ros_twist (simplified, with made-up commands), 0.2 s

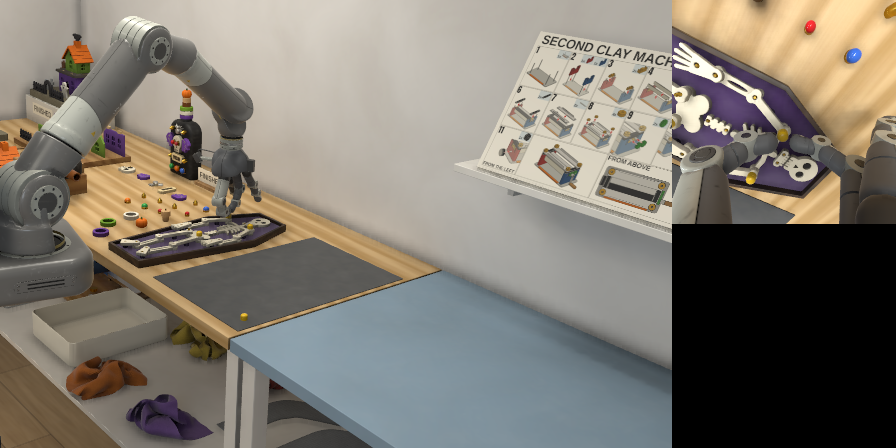R 614 278 40, 0 0 -100, 75 66 0, 14, tips 0 -20 158, 30 120 161, 0 17 160, -30 122 159. Base. Camera -275 -1666 786, 50 80 -34, 86 -51 7

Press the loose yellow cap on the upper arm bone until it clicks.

twist: {linear: {x: 0.000, y: 0.000, z: 0.014}, angular: {x: 0.00, y: 0.00, z: 0.00}}
gripper: {position: 0.003}
thumb: {thumb_x: 0.000, thumb_y: 0.033, thumb_z: 0.000}
index: {index_x: 0.000, index_y: 0.000, index_z: 0.000}
middle: {middle_x: 0.000, middle_y: -0.026, middle_z: 0.000}
ring: {ring_x: 0.000, ring_y: 0.000, ring_z: 0.000}
cmd_vel: {linear: {x: 0.000, y: 0.000}, angular: {z: 0.00}}
